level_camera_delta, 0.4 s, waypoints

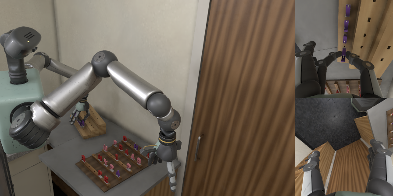R 97 709 782, 0 100 0, -40 0 92, 126, tips 0 -75 145, 23 74 147, 0 74 147, -23 74 147. L -402 1043 1659, -5 100 -4, 86 7 51, 5, tips 0 12 145, 23 -78 145, 0 -11 146, -23 -84 143. Base. Camera 2006, 2 45 89, 100 -5 0

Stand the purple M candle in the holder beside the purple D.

R500500500500500500500 L500509500500500501495t500491496i500500500m500513494r500495497 B500500500
